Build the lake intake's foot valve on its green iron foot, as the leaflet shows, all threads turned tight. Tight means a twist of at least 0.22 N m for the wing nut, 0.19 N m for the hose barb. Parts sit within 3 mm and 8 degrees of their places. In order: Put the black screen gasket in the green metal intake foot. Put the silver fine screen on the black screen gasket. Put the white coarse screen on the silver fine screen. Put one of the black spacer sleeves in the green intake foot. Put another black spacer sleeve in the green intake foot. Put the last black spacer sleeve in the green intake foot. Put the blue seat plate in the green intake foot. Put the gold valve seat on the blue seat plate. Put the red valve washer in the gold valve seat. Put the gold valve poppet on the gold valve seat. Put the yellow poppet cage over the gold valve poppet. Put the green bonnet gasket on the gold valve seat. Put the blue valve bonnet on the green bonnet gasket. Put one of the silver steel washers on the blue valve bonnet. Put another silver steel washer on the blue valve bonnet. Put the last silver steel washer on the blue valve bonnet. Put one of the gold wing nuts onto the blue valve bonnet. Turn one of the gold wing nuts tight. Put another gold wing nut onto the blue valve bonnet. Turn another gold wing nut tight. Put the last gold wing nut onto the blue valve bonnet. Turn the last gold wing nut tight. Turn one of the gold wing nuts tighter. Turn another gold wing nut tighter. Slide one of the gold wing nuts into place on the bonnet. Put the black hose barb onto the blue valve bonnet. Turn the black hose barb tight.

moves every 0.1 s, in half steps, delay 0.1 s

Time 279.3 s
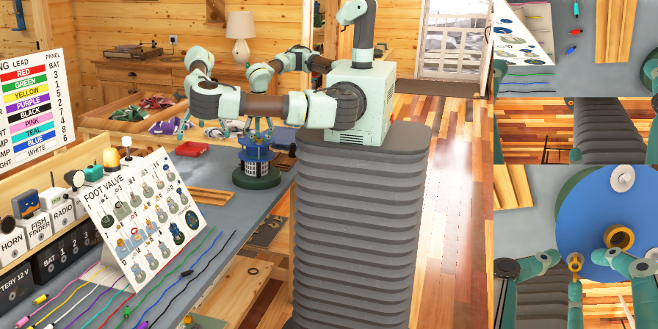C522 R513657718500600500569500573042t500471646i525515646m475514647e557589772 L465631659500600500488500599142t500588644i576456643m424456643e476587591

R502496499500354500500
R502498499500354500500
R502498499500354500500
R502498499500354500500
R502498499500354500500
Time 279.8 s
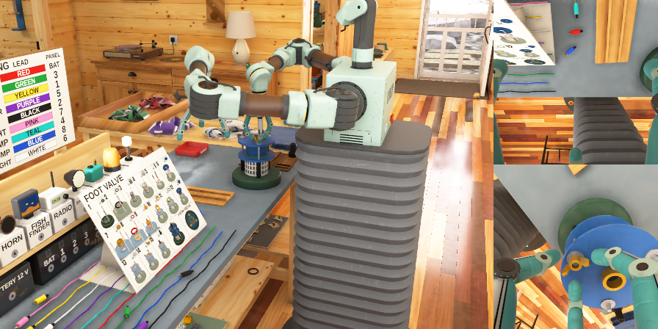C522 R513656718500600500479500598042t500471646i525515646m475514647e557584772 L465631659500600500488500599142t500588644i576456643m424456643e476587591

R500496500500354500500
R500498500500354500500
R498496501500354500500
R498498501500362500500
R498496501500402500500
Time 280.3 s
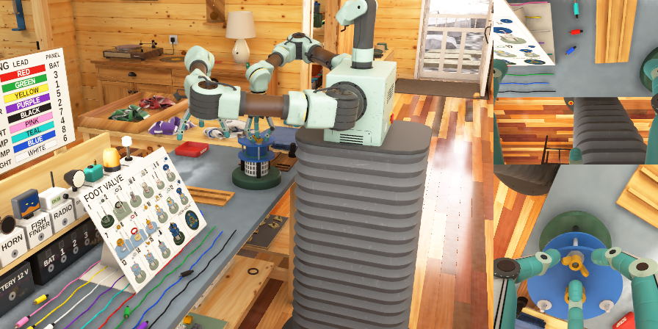C522 R513656719500600500404500528042t500471646i525515646m475514647e557578770 L465631659500600500488500599142t500588644i576456643m424456643e476587591

R500498500
R500498500500482500500
hold
R502498499
hold
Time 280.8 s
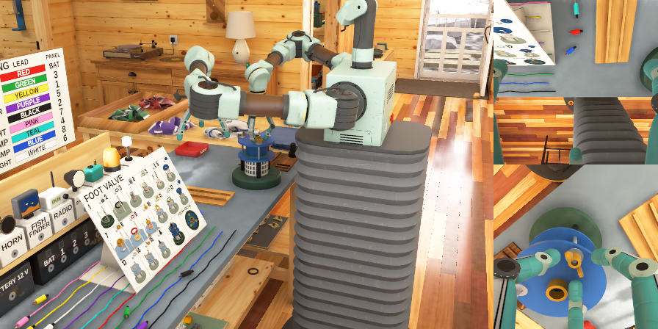C522 R513657719500600500400500496042t500471646i525515646m475514647e556576770 L465631659500600500488500599142t500588644i576456643m424456643e476587591

R500498500500504500500t500501500i499499500m502499499
R496496501500512500500t500505498i493496497m508496497
R495498503500530500500t500501500i498499500m502499500
R497498503500552500500t500505499i493496498m507496498
R503498503500582500500t500500501i501500501m498501501
R507496504500612500500t500503499i497498499m504498499
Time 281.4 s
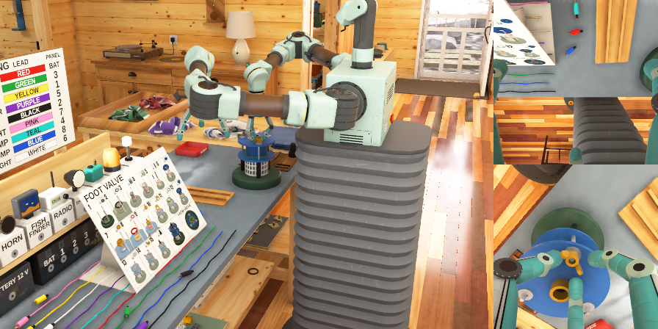C522 R512657719500600500401500516032t500475646i520512645m480511645e556577770 L465631659500600500488500599142t500588644i576456643m424456643e476587591

R510496503500634500500t500499501i502501502m497502502
R512498501500646500500i502501501m498501501
R511498499502650501500
R512498495502650501500
R510498495502650501500
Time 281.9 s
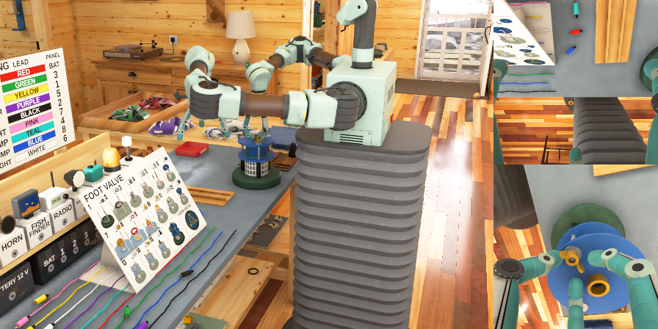C522 R514656720500600500470500595035t500474647i522512646m478512646e558583772 L465631659500600500488500599142t500588644i576456643m424456643e476587591

R508498494500650500500
R506498493499652502500
R507498492499652502500
R507498492500652500500
R505498491500650500500
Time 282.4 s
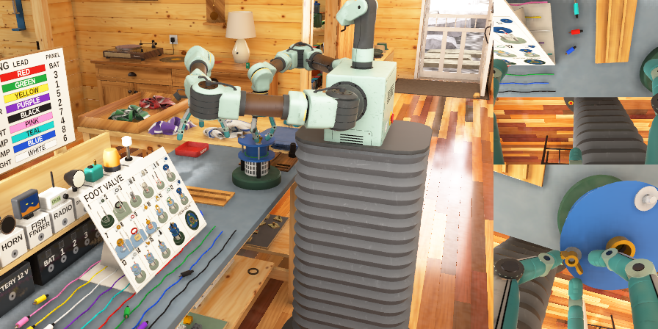C522 R515656719500600500564500577035t500475647i522513646m478512646e559588773 L465631659500600500488500599142t500588644i576456643m424456643e476587591

R502498492500650500500
R502500492500650500500
R500498492500652500500
R500498492500652500500
R500498494501652498500
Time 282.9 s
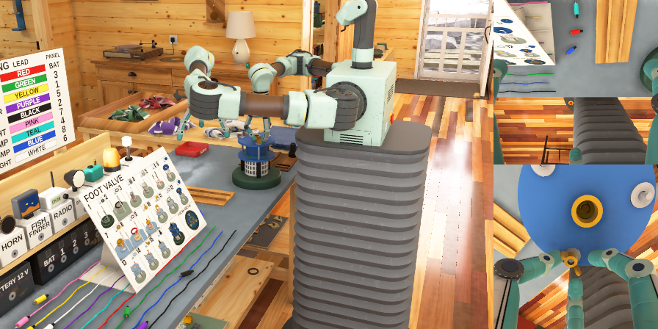C522 R515656717500600500597500478035t500474647i522513646m478512646e558596773 L465631659500600500488500599142t500588644i576456643m424456643e476587591

R498500493501650498500e492548493
R497500495500650500500
R497498495500650500500
R497498495500650500500
R497498497500650500500
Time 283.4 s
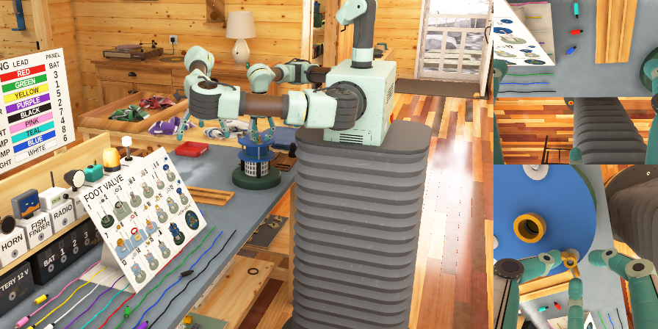C522 R514657716500600500524500403035t500474647i522513646m478512646e556605772 L465631659500600500488500599142t500588644i576456643m424456643e476587591

R497498497500650500500
R496498499500652500500
R496498501500652500500t500501500
R495498503500650500500
R495498503500624500500
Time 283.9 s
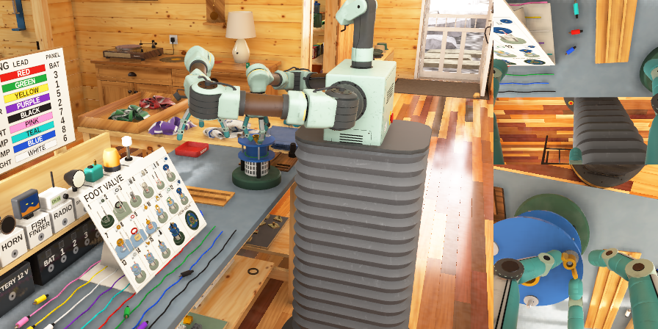C522 R512657717500600500417500445035t500475647i522513646m478512646e555616769 L465631659500600500488500599142t500588644i576456643m424456643e476587591

R498498499500576500500
R501498498500534500500
hold
hold
hold
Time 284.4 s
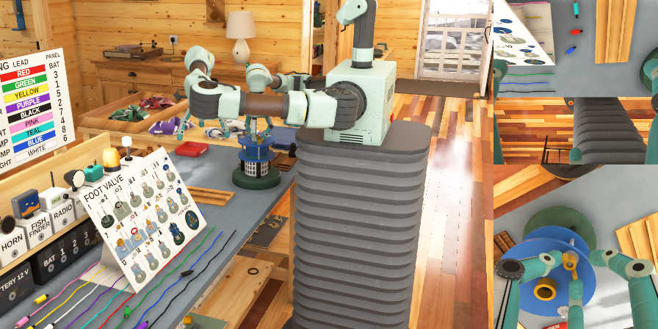C522 R512657717500600500403500476035t500475647i522513646m478512646e555618768 L465631659500600500488500599142t500588644i576456643m424456643e476587591

R503498497500472500500t500496499i503502500m497502500
R504496495500442500500t500495499
R507496496500404500500
R511496499500378500500t500498500e505470512
R512498503500362500500t500500501
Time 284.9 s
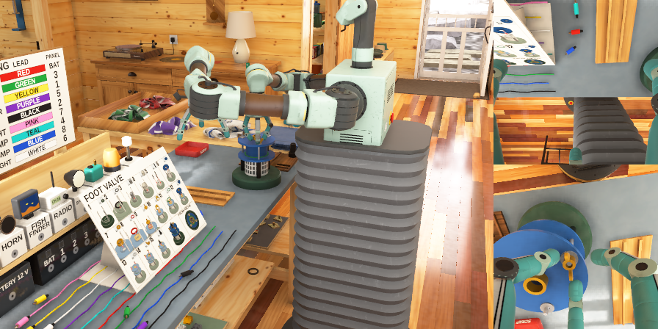C522 R512657717500600500418500442042t500470646i525514646m476514647e555616769 L465631659500600500488500599142t500588644i576456643m424456643e476587591

R509498505500356500500
R507498506500356500500
R503496505500356500500t500501500
R503498503500354500500
R502498501500354500500
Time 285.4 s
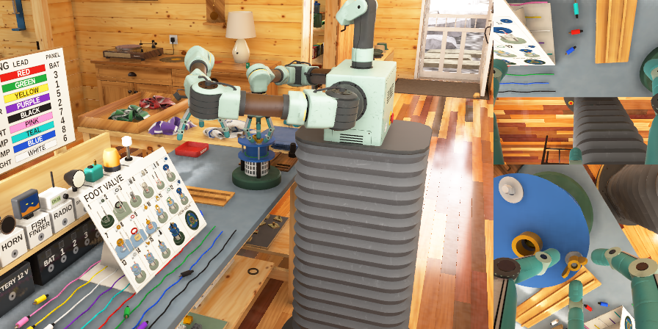C522 R513657718500600500521500402042t500471647i525514646m475514647e557605772 L465631659500600500488500599142t500588644i576456643m424456643e476587591

R502498501500354500500
R502496501500354500500
R502496501500354500500
R502496499500354500500
R502498499500356500500
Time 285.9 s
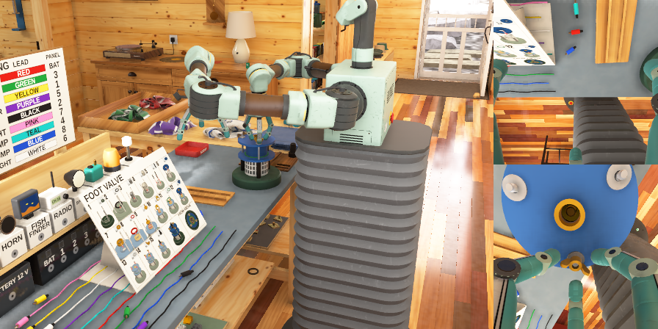C522 R513657718500600500592500462042t500471647i525514646m475514647e557598773 L465631659500600500488500599142t500588644i576456643m424456643e476587591

R502498499500356500500
R502498499500354500500
R501496498500354500500
R502496499500354500500
R502496499500354500500
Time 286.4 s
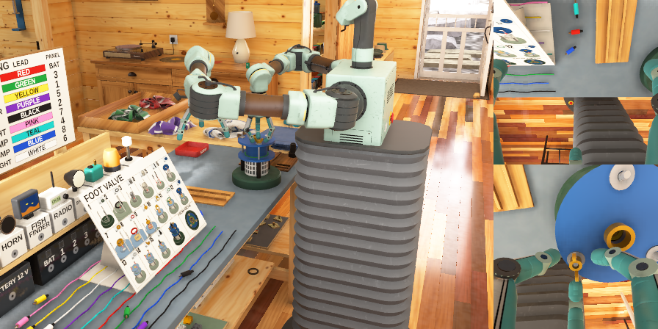C522 R513657718500600500571500571042t500471647i525514646m475514647e557589772 L465631659500600500488500599142t500588644i576456643m424456643e476587591

R502498499500354500500
R502498499500354500500
R501498498500354500500
R501496498500354500500
R502496499501354498500
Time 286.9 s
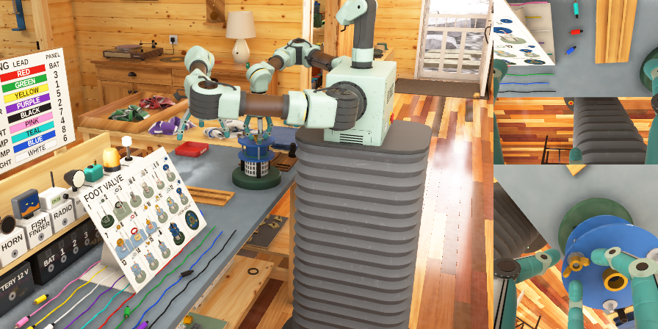C522 R513657718500600500471500596042t500471647i525514646m475514647e557583771 L465631659500600500488500599142t500588644i576456643m424456643e476587591

R502496499500354500500
R502498501500354500500
R500498500500354500500
R498498501500354500500
R496496501500362500500
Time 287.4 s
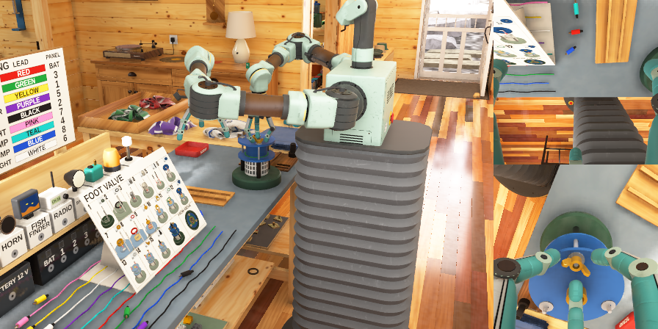C522 R513657718500600500402500520042t500471647i525514646m475514647e556577770 L465631659500600500488500599142t500588644i576456643m424456643e476587591

R496498499500402500500
R498498499500448500500
hold
hold
hold
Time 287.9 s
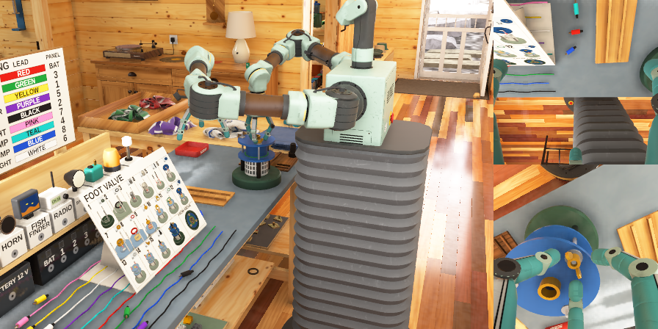C522 R512657718500600500403500477042t500471647i525514646m475514647e556575769 L465631659500600500488500599142t500588644i576456643m424456643e476587591

hold
R499496498500508500500t500502500i499499500m502499500
R494496498500518500500t500506498i493496498m507496498
R496498501500540500500t500502500i498499500m502499500
R499498504500564500500t500506498i493496497m507496497
R505498506500596500500t500498501i501501501m499501501
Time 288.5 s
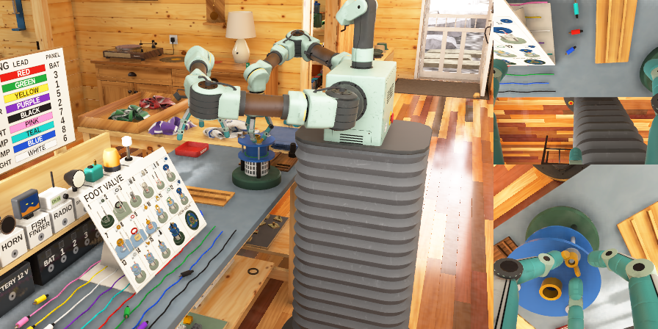C522 R511657718500600500400500491034t500475646i521512646m479512646e556575769 L465631659500600500488500599142t500588644i576456643m424456643e476587591

R507498506500620500500t500503499i496498499m504497499
R509498505502634501500t500499501i502501502m497502502
R510498503502640501500i502501501
R510498501500644500500m497502501
R509498498500644500500
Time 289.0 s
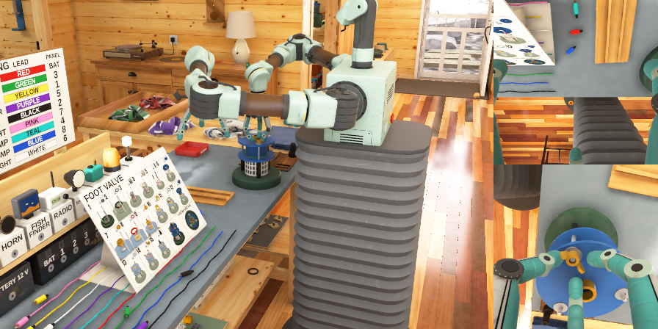C522 R513657720500600500439500579034t500475647i521512646m479513647e558580771 L465631659500600500488500599142t500588644i576456643m424456643e476587591

R511498497500644500500
R509498496502644501500
R510498495502644501500
R506498493502644501500
R506498493500642500500
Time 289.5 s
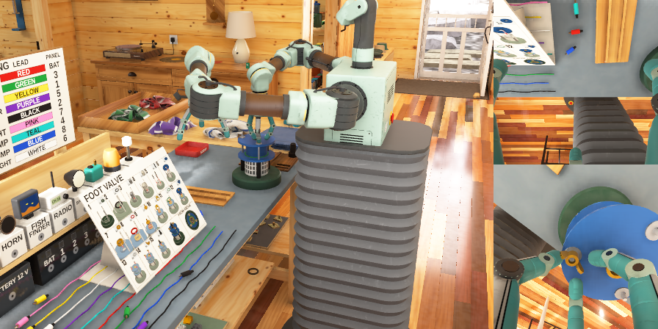C522 R515657720500600500529500596035t500474647i522513646m478513647e558585773 L465631659500600500488500599142t500588644i576456643m424456643e476587591

R506500493500642500500
R504498493500644500500
R504498493502644501500
R502498492502644501500
R502500492502644501500
